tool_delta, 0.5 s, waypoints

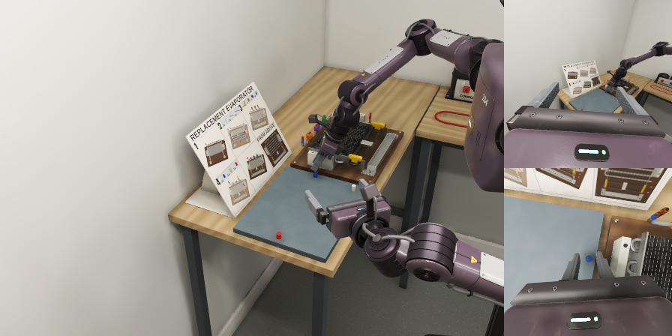R 169 975 1457, -43 90 10, 24 0 97, 31. L 143 642 856, -29 7 95, 96 2 29, 110. Base. Camera 1045, -3 56 83, 100 5 0

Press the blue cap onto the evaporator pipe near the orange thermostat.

R484500530499499500500 L500500500 B500500500
